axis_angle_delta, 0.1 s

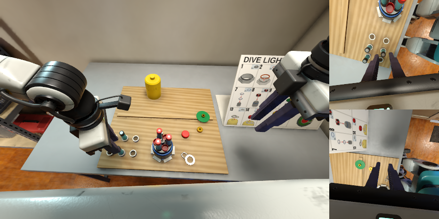R 301 -264 1025, 0 0 -100, -99 11 0, 25. L 291 155 922, 0 -1 -100, -94 -34 1, 32. Base. Head -2 55. Camera 142 -2 1324, 57 -2 -82, -4 -100 0

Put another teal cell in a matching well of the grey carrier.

right position: 0.0 0.0 0.0; rotation: -0.62 0.78 -0.07 0.1
left position: 0.0 0.4 -1.2; rotation: 0.26 -0.05 -0.96 2.2
base: 0.0 0.0 0.0
head: 0.1 0.0
